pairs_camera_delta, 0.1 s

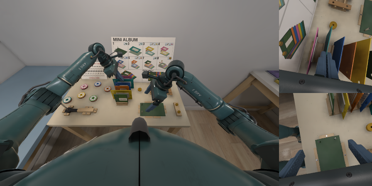R 42 38 486, -43 58 69, 0 -77 64, 104. L -115 -90 598, 45 57 68, 0 77 -64, 1. Base. Head 0 50. Camera 1294, 0 -64 -77

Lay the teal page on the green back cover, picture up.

R: position x=+0 y=-2 z=-1 rotation rx=+1.0 ry=-0.5 rz=-0.2 | L: position x=+0 y=-5 z=-7 rotation rx=-0.2 ry=-0.1 rz=+0.0 grip=-1 | head pan=+0.2 tilt=+0.0
